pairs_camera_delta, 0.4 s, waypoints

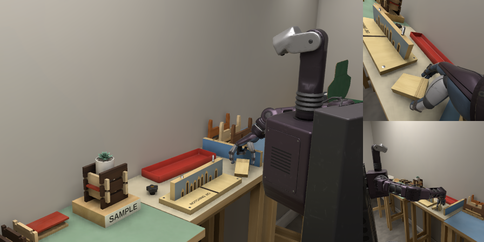R 235 156 1631, -5 100 5, -97 -6 23, 62, tips 12 2 105, 20 77 105, 6 77 105, -8 34 55, -18 33 49. Base. Camera 641, 1 -96 -28

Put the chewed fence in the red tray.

position x=+0 y=-37 z=-11 grip=-1 thumb thumb_x=+0 thumb_y=+0 thumb_z=+0 index index_x=+0 index_y=+0 index_z=+0 middle middle_x=+0 middle_y=+1 middle_z=+0 ring ring_x=+0 ring_y=+0 ring_z=+0 little little_x=+0 little_y=-1 little_z=+1 | base forward=+0 left=+0 turn_left=+0.0
